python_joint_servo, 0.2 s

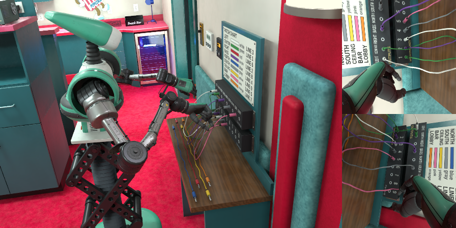R joints 33 47 -43 131 10 -77 -4, 489 -166 1017, 55 -49 -68, 68 73 1, 12, tips 15 27 124, 15 66 125, 6 43 74, -9 40 66, -21 39 59. L joints 29 57 -38 131 12 -77 5, 488 252 1011, 42 59 -69, -82 57 -1, 13, tips 15 -27 125, 15 -66 126, 7 -44 74, -10 -40 66, -21 -39 60. Torso joints 318. Base. Camera 217 -1347 1638, 8 91 -41, 99 -13 -8
right.servo_j([0.573, 0.821, -0.757, 2.294, 0.175, -1.337, -0.070])
right.gripper.move(0.012)
right.move_thumb(0.015, 0.027, 0.124)
right.move_index(0.015, 0.066, 0.125)
right.move_middle(0.006, 0.043, 0.074)
right.move_ring(-0.009, 0.040, 0.066)
right.move_little(-0.021, 0.039, 0.059)
left.servo_j([0.503, 1.000, -0.660, 2.288, 0.204, -1.338, 0.087])
left.gripper.move(0.013)
left.move_thumb(0.015, -0.027, 0.125)
left.move_index(0.015, -0.066, 0.126)
left.move_middle(0.007, -0.044, 0.074)
left.move_ring(-0.010, -0.040, 0.066)
left.move_little(-0.021, -0.039, 0.060)
torso.move(0.318)
base.move(0.000, 0.000, 0.000)

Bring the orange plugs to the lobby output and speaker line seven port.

right.servo_j([0.538, 0.895, -0.708, 2.278, 0.166, -1.380, 0.031])
right.move_index(0.015, 0.065, 0.125)
right.move_middle(0.006, 0.043, 0.075)
left.servo_j([0.427, 1.007, -0.668, 2.280, 0.099, -1.409, 0.208])
left.gripper.move(0.012)
left.move_thumb(0.015, -0.028, 0.125)
left.move_middle(0.007, -0.043, 0.074)
left.move_ring(-0.010, -0.040, 0.065)
